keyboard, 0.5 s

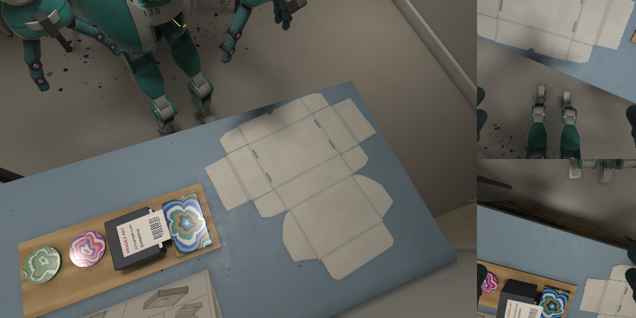R -292 417 344, 0 100 0, 77 0 64, 126, tips 0 -75 146, 12 74 147, -12 74 147. L 52 395 404, 0 100 0, -76 0 -64, 126, tips 0 75 145, 12 -74 147, -12 -74 147. Base. Camera 742, 4 94 34, 100 -4 0

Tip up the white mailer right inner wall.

B 57 66 -3.8
